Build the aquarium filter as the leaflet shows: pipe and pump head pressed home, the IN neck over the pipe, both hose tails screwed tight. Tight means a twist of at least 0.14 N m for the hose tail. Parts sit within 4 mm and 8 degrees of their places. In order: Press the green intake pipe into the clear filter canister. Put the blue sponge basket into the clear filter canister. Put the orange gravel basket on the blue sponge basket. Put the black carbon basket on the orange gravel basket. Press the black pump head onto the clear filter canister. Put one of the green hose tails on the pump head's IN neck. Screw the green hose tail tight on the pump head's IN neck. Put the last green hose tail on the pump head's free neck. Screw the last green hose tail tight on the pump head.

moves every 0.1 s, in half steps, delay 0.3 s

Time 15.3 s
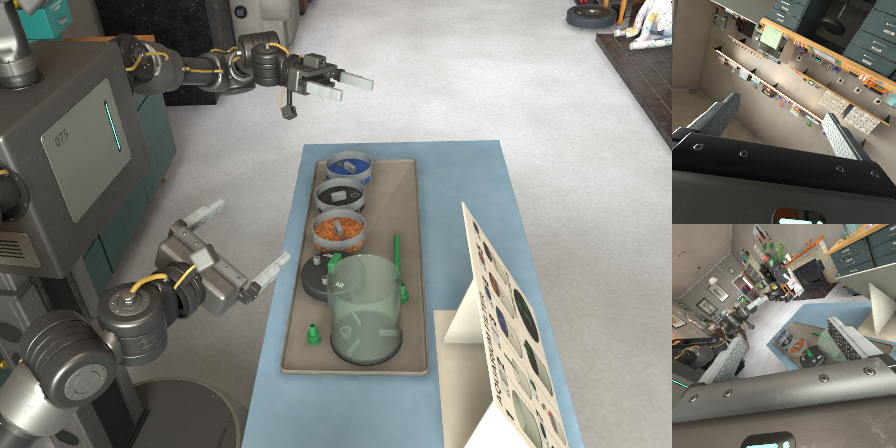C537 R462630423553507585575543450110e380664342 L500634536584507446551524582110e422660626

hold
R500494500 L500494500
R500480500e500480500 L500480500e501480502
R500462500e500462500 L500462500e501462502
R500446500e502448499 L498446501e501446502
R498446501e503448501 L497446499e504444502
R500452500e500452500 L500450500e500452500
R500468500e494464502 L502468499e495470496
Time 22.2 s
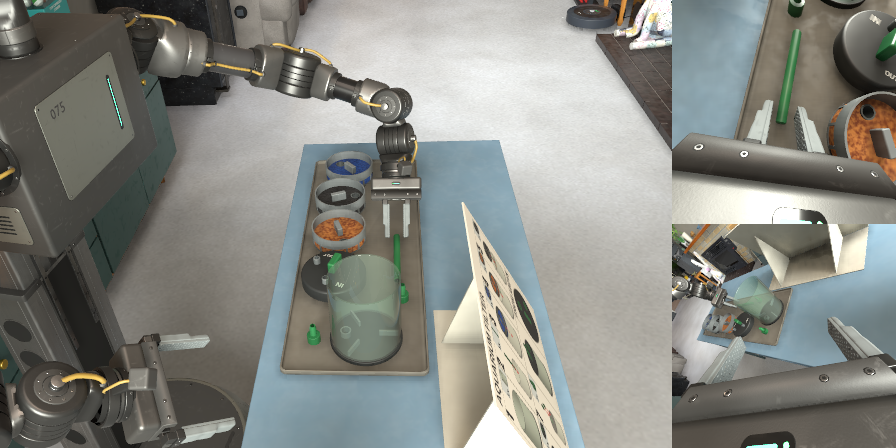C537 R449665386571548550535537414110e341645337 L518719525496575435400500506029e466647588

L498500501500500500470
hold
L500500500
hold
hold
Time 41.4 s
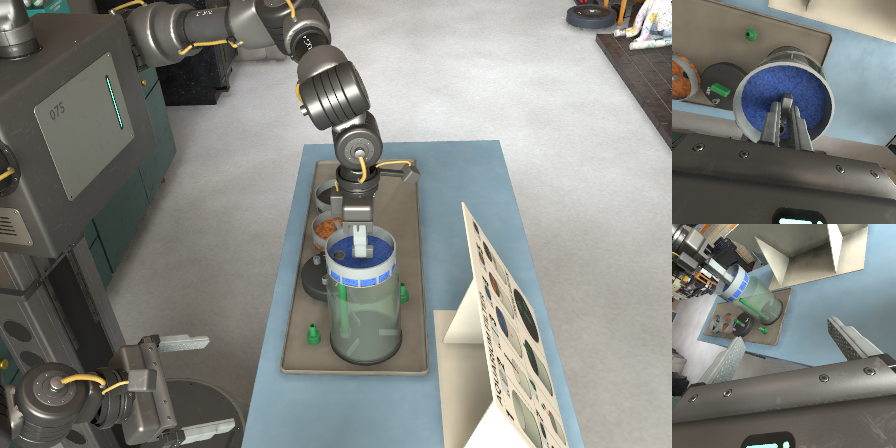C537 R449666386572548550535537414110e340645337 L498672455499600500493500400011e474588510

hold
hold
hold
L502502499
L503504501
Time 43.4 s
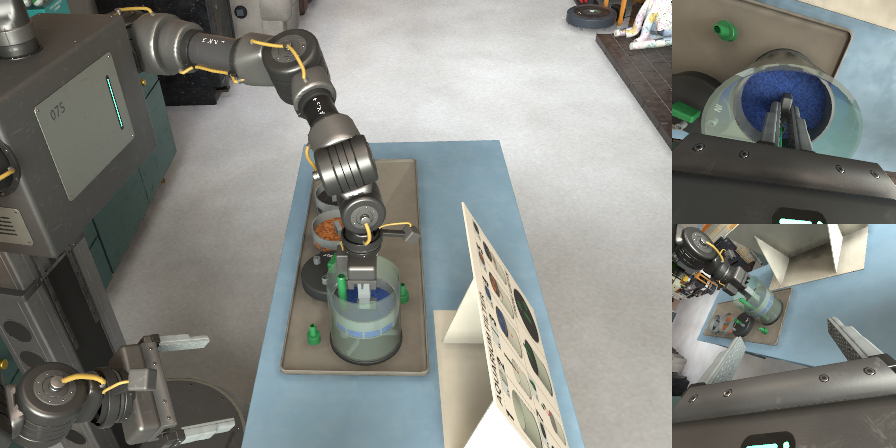C537 R449665386571548550535537414110e340645337 L499703455500600500494500400011e474611506

L498518501e498526497
hold
hold
hold
L500502500500500500515
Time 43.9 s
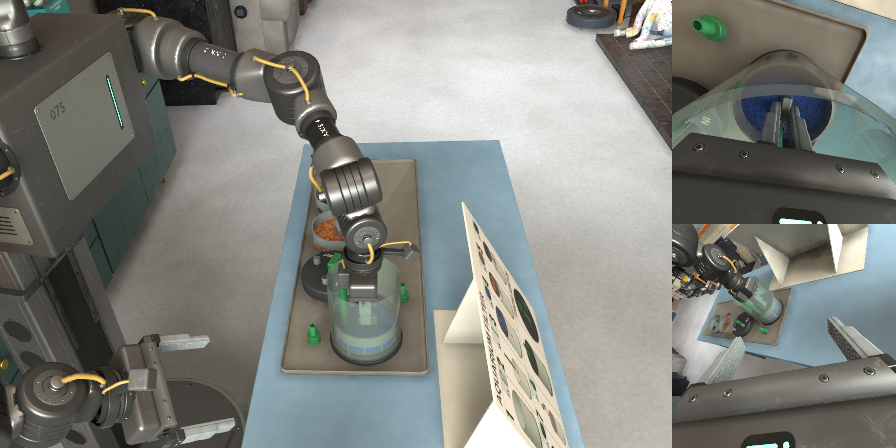C537 R449665386571548550535537414110e340645337 L499710455500600500494500400011e473617505

L500502500500500500513
hold
hold
hold
hold
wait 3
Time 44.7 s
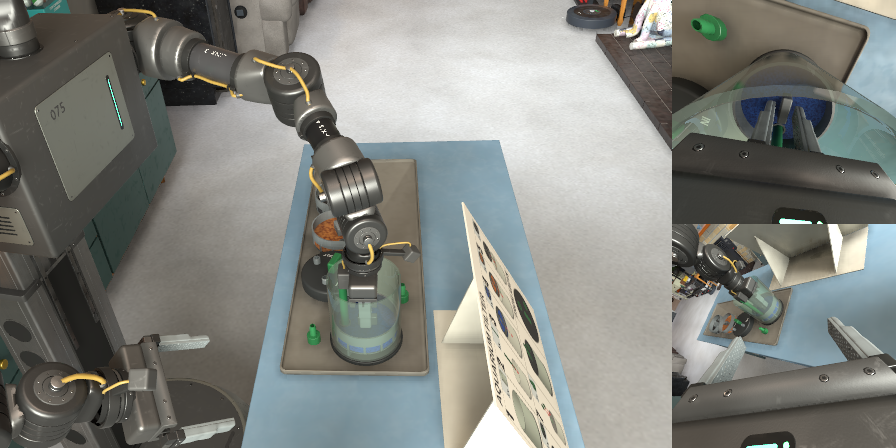C537 R449665386571548550535537414110e340645337 L499710455500600500494500400024e473617505

hold
L500484500
L500464500
L500426500
L498400501
L499380503500502500500
L500382507500508500514e505410518
L497402517499526498500e506408530
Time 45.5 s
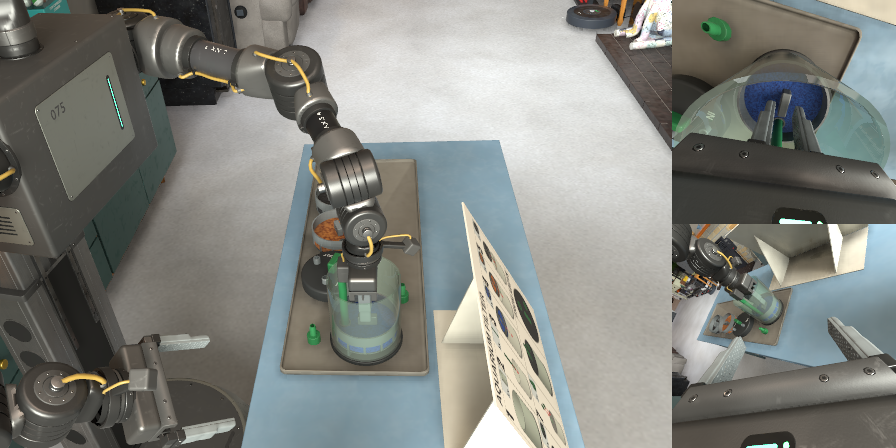C537 R449665386571548550535537414110e340645337 L499701455500600500493500400024e475610507

L493430532499548496500e507412542
L488462547503574493500
L489482558503592491500
L487496562503600491500
L488498564505602489500e510462568
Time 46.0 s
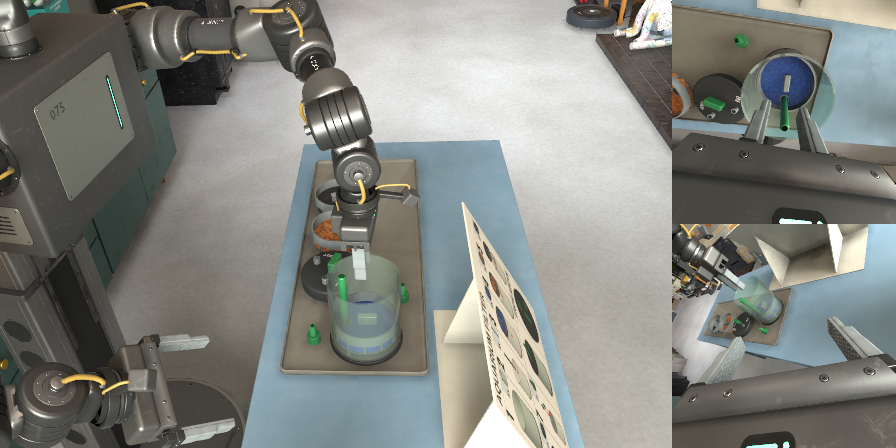C537 R449666386571548550535537414110e340645337 L498680457502600499478499402038e476593513

L487500562506602488500e509472562
L485502563508602487500e506476559
L484508562511600488500e504480555
L487514562513602486500e501480548
L487520562515600487500e501484543
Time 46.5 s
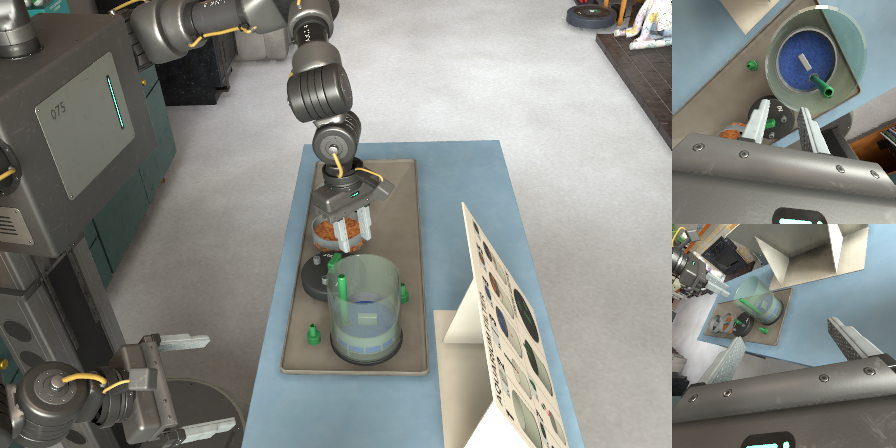C537 R449665386571548550535537414110e340645337 L496677472510599498415507448038e479583528

L487524562517602486500e502488545
L487524562517600486500e501492540
L487524562520600486500
L485526563521600485500e503508544
L485526563524598486500e506520547
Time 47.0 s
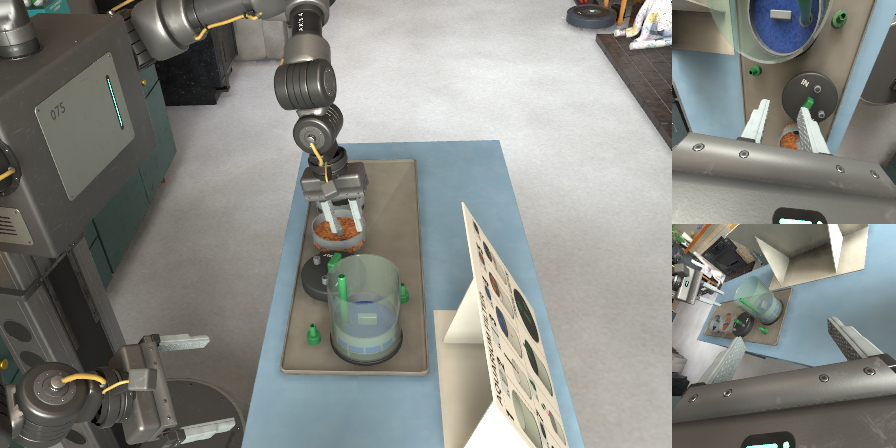C537 R449665386571548550535537414110e340645337 L492681486519598496406519528038e480580540

L485526563526598485500e509534559
L487526562526600485500e506538559
L487526562527600484500e506546561
L485526563530598484500e503544561
L485526563532596483500e501546558
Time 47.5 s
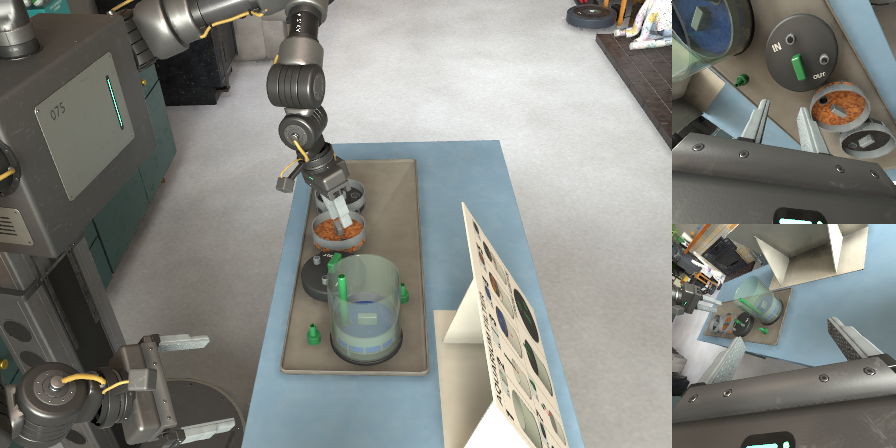C537 R449665386571548550535537414110e340645337 L489687502528596495467514593038e481584554

L487526562534596482500e497548563
L487526562536596482500
L486526561536596482500
L486524561537592484500e487552570
L486522558535586483500e482554576
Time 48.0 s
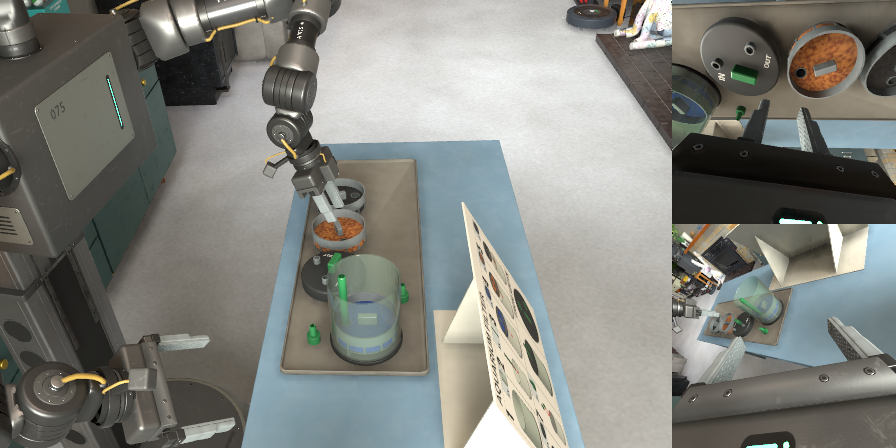C537 R449666386571548550535537414110e340645337 L485694517536593493545489589038e481595569

L489518544528566488500e483542560
L494512531520544491500
L499502513511522495500
hold
L500500500
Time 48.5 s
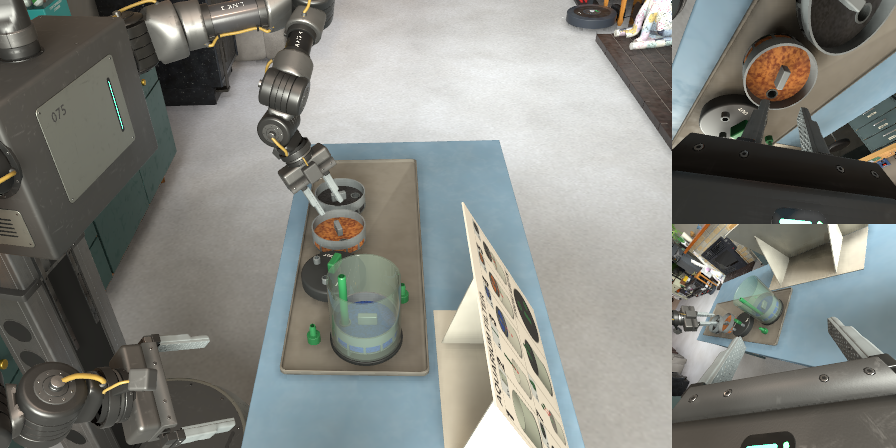C537 R449665386571548550535537414110e341645337 L483699530543590492585463537038e477604583

L500500500500500500500
hold
L500502500499500503500
L500506500502500506500
L503512501503500515500
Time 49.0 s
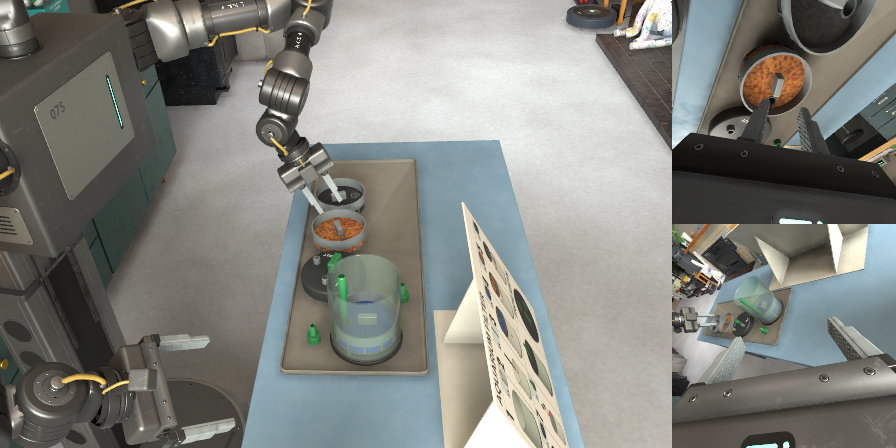C537 R449665386571548550535537414110e340645337 L482699531544590492587460530038e477605584

L507518500504500524500
L509524499504500531500
L509526499507500534500
L509528499506500537500
L509526499506500537500
